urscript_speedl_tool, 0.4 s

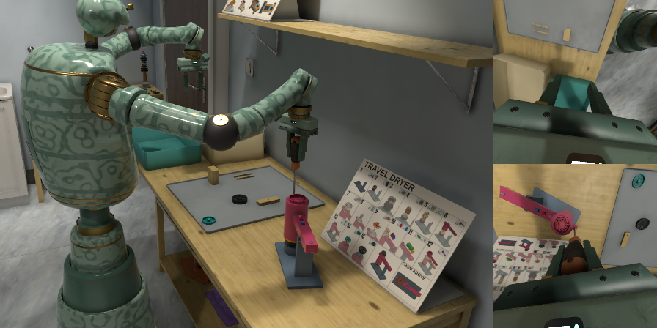R 162 472 1242, 0 100 0, -71 0 70, 33. L -198 402 1759, 0 100 -1, -89 0 -46, 50. Base. Camera 792, 1 38 93, 100 -3 0

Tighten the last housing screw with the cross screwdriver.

speedl(in_tool([-0.002, -0.003, 0.020, 0.00, 0.00, 0.00]), a=5) # right
rq_move(202) # right
speedl(in_tool([0.000, 0.000, 0.000, 0.00, 0.00, 0.00]), a=5) # left
rq_move(138) # left
set_base([0.000, 0.000, 0.000])
